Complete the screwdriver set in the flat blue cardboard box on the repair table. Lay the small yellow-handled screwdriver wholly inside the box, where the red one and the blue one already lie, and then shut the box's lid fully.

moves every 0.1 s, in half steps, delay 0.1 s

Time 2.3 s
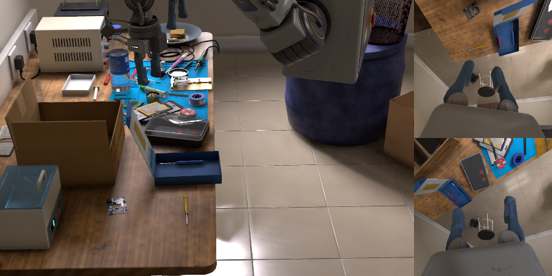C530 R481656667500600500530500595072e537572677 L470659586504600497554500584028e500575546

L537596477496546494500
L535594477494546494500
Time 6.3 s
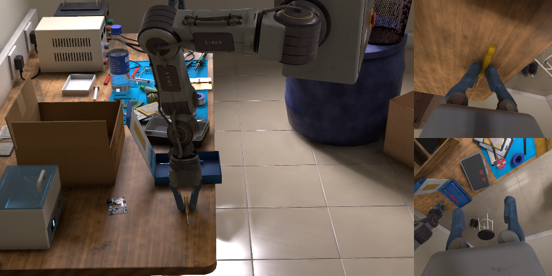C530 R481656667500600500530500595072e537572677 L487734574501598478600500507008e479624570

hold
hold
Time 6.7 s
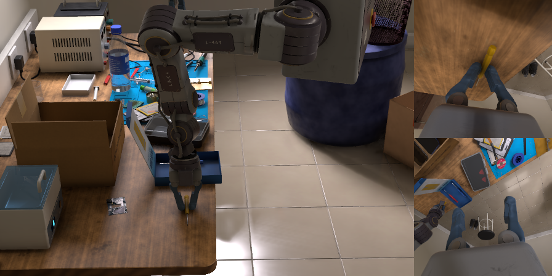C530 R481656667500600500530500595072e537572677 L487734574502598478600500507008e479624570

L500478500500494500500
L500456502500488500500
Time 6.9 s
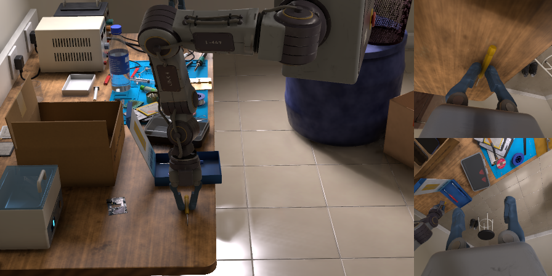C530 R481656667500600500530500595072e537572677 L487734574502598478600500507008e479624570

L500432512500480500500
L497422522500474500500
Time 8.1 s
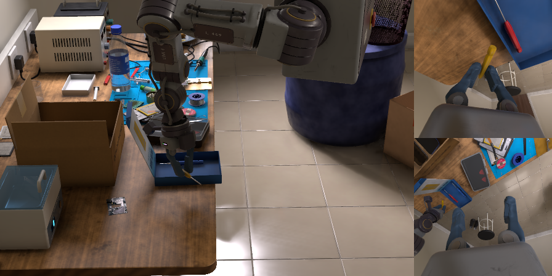C530 R481656667500600500530500595072e537572677 L486720589514597483575500566008e479614569

L495500546502452500500
L495500548502452500500e498520500
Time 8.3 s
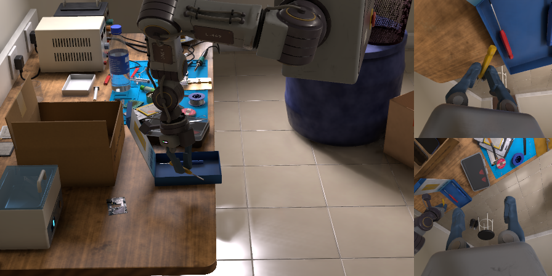C530 R481656667500600500530500595072e537572677 L486720593517597485566500575008e479615570

L495500550500452500500e498524502
L495500554500452500500e498522506
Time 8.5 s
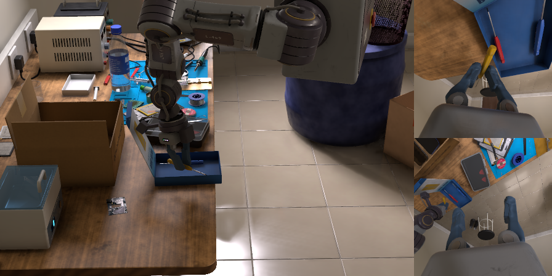C530 R481656667500600500530500595072e537572677 L485720597518598488555500583008e479616570

L494500556500450500500
L495500554500450500500
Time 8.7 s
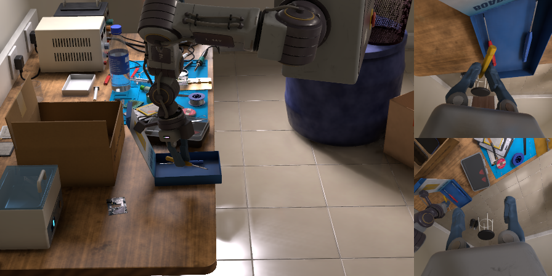C530 R481655667500600500530500595072e537572677 L485720601520597490543500590008e479619571

L495502548502452500500
L495502542502452500500
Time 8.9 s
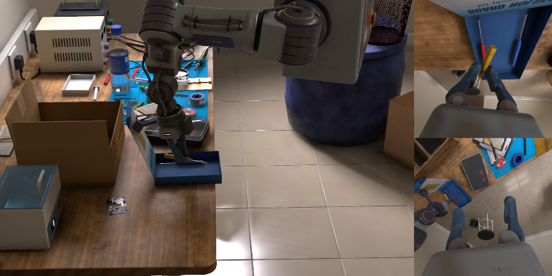C530 R481656667500600500530500595072e537572677 L484720606521597493530500595008e479620572

L495506538500454500500
L495510536500456500500
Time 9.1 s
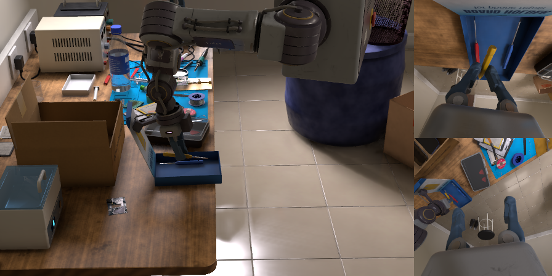C530 R481656667500600500530500595072e537572677 L484720609522597496517500599008e479622572

L495516530500464502500
L497520522500472502500
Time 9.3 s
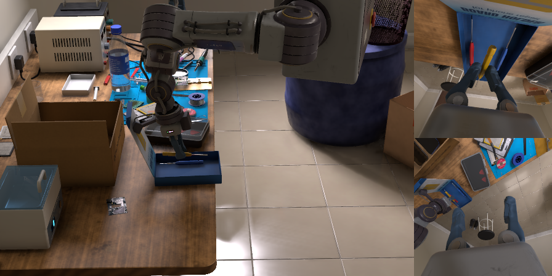C530 R481656667500600500530500595072e537572677 L483721612522597499505500600008e479623573

L500516512
L500510506
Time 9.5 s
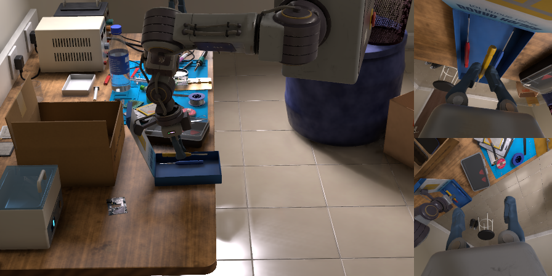C530 R481656667500600500530500595072e537572677 L483722614522598500497500600008e480625574

hold
L500500500500498500500
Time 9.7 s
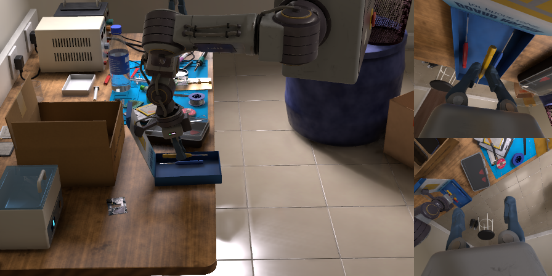C530 R481656667500600500530500595072e537572677 L483723614522598501495500600008e480626574

L500500500
hold
L500510500
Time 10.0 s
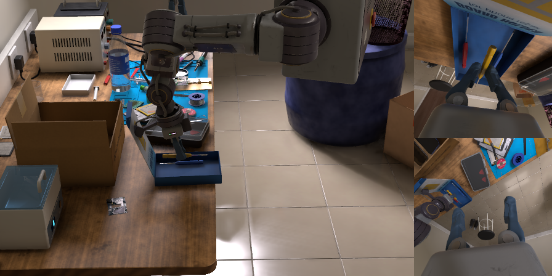C530 R481656667500600500530500595072e537572677 L483723614522598501495500600008e480626574

L500524500
L500538500
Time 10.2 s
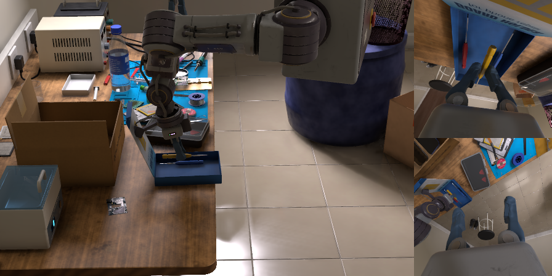C530 R481656667500600500530500595072e537572677 L483724614522598501495500600008e480627574

L500544502
L500542502
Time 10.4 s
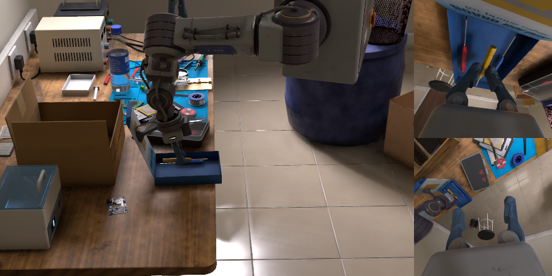C530 R481656667500600500530500595072e537572677 L483727614522598501495501600008e480629575

L500536500
L500526500
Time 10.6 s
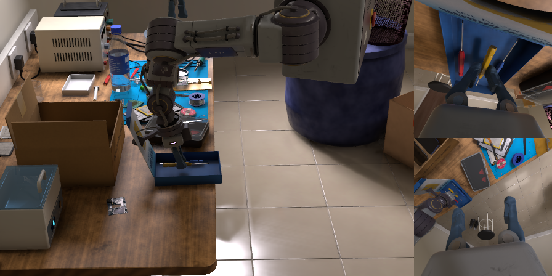C530 R481656667500600500530500595072e537572677 L483731614522598501495501600008e481631576

hold
L500506500
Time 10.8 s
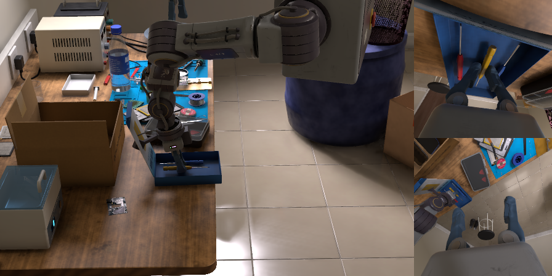C530 R481656667500600500530500595072e537572677 L483733614522598501495500600008e481633577

hold
hold
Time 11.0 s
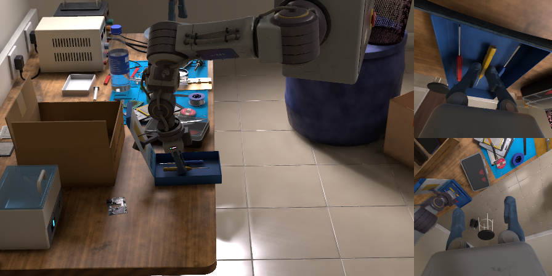C530 R481656667500600500530500595072e537572677 L483733614522598501495500600008e481634577

L500500500500500500511
hold
hold
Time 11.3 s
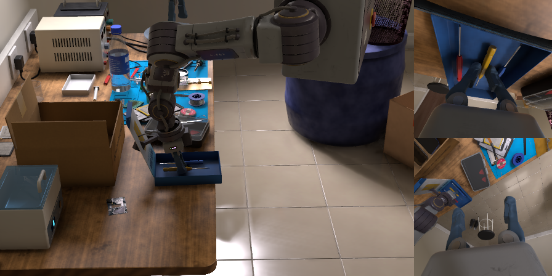C530 R481656667500600500530500595072e537572677 L483733614522598501495500600008e481634577

hold
hold
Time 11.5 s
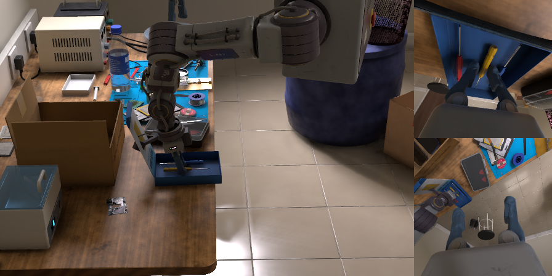C530 R481656667500600500530500595072e537572677 L483733614522598501495500600018e481634577

hold
L500498500
L500480500
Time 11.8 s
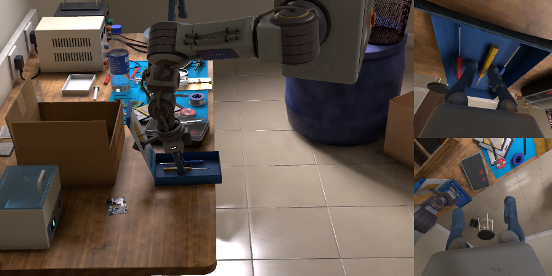C530 R481656667500600500530500595072e537572677 L483733614522598501495500600019e481634577

L498460500
L496432500
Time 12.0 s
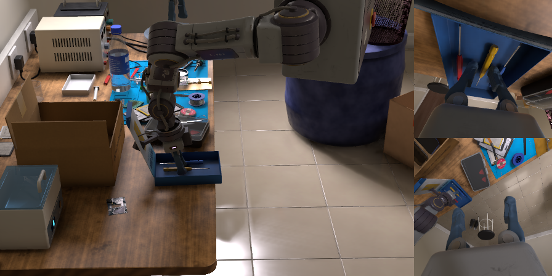C530 R481656667500600500530500595072e537572677 L483732614522598501495500600019e481633577

L490412500
L478396497500500506500
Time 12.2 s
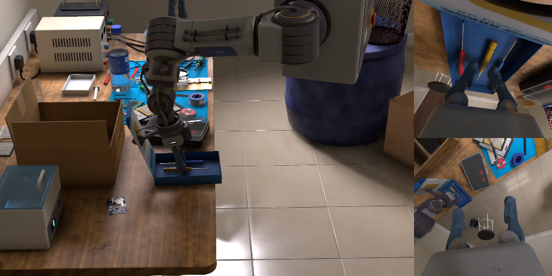C530 R481656667500600500530500595072e537572677 L483728614522598501495500600019e480630575

L466386497500500512500
L454380497500500516500e501414472
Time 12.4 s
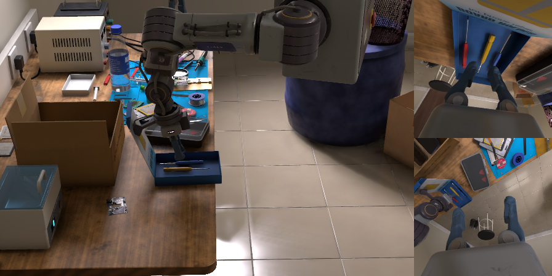C530 R481656667500600500530500595072e537572677 L482720614521598501495500600019e479623573

L448378499498500516500e507414476
L442378496498500518500e513416480
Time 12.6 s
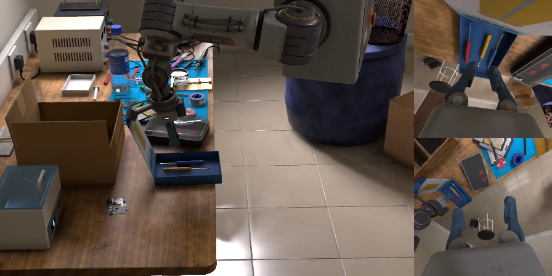C530 R481656667500600500530500595072e537572677 L478710614516599501495500600019e479616571

L436382496497500520500e516422486
L422394496498500518500
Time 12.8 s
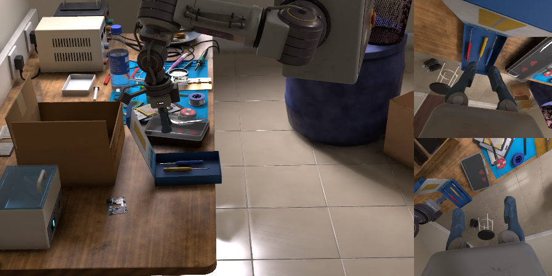C530 R481656667500600500530500595072e537572677 L474700614511599501494500600019e480609569

L406412495498502516500
L394440495
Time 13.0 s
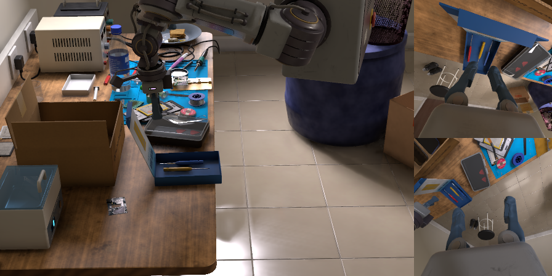C530 R481656667500600500530500595072e537572677 L468691613506600501495500600019e481603568

L392468495500500508500
L410502494
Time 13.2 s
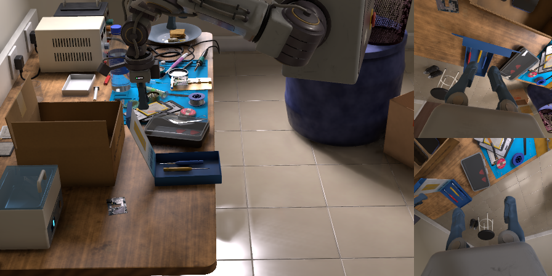C530 R481656667500600500530500595072e537572677 L460685613502600500495500600019e483601569

L434530496500500504500
L462546497
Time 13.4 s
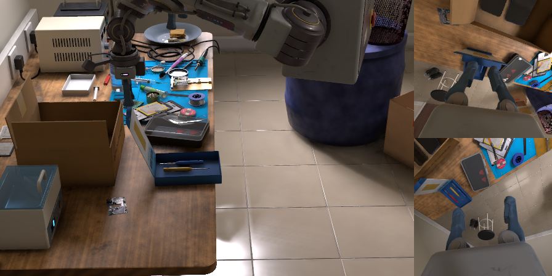C530 R481656667500600500530500595072e537572677 L452684613501600500495500600019e483601572

L482548500
L494536500
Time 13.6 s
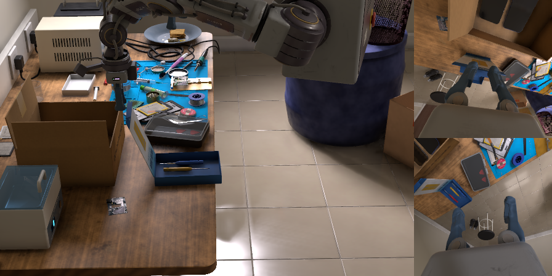C530 R481656667500600500530500595072e537572677 L448688612501600500495500600019e482605574

hold
hold
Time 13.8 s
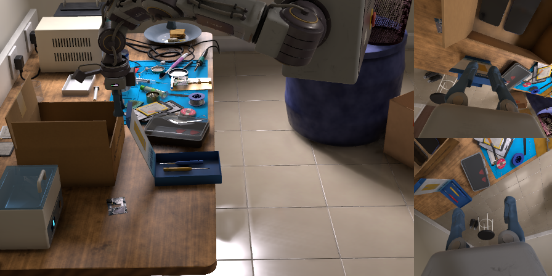C530 R481656667500600500530500595072e537572677 L447691612500600500495500600019e482607575

hold
hold
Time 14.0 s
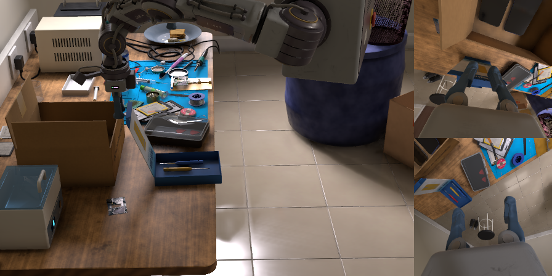C530 R481656667500600500530500595072e537572677 L447692612500600500495500600019e482607575

hold
L518500500
L538502503
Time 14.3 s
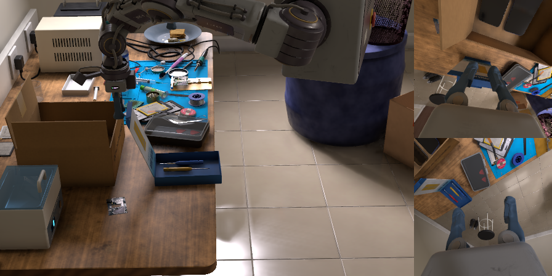C530 R481656667500600500530500595072e537572677 L447692612500600500495500600019e482607575

L558502504
L570502504
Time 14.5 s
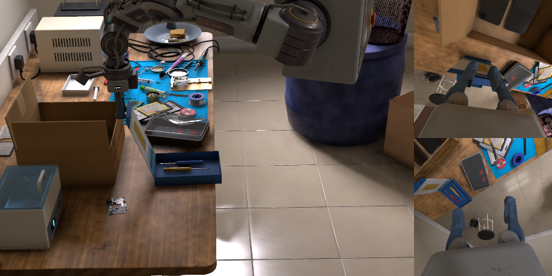C530 R481656667500600500530500595072e537572677 L449692612500600500495500600019e482607574

L582502504
L594504505
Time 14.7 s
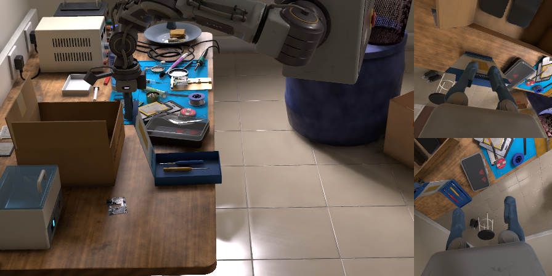C530 R481656667500600500530500595072e537572677 L455692613500600500495500600019e482605572

L606514505
L614524505e496510492
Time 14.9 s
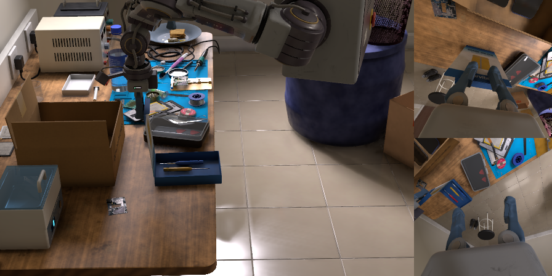C530 R481656667500600500530500595072e537572677 L462693613499600500495500600019e482604570

L614540507
L612556507
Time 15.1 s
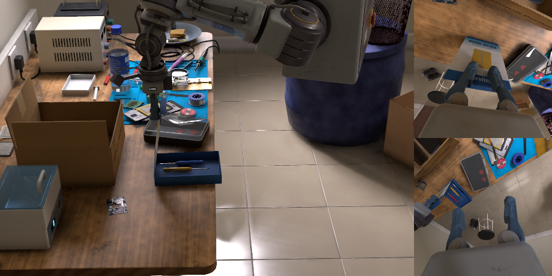C530 R481656667500600500530500595072e537572677 L471694613499600500495500600019e481604569

L602572505
L592584504
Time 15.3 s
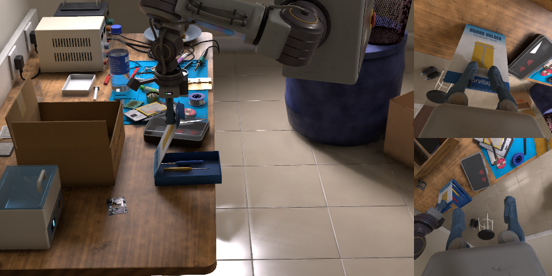C530 R481656667500600500530500595072e537572677 L480698614499600500495500600019e481607570

L576596504
L562602504
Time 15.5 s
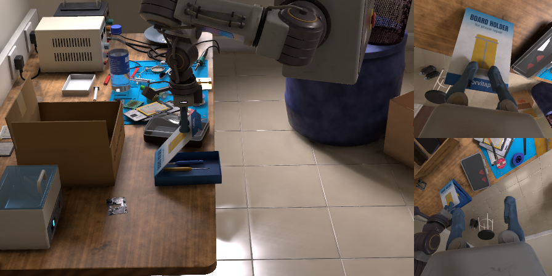C530 R481656667500600500530500595072e537572677 L487705614499600500495500600019e480611573

L542594501
L526582501
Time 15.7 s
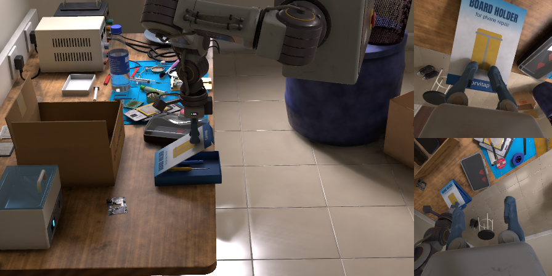C530 R481656667500600500530500595072e537572677 L493713615500600500495500600019e480617576

L514564500
L506550500
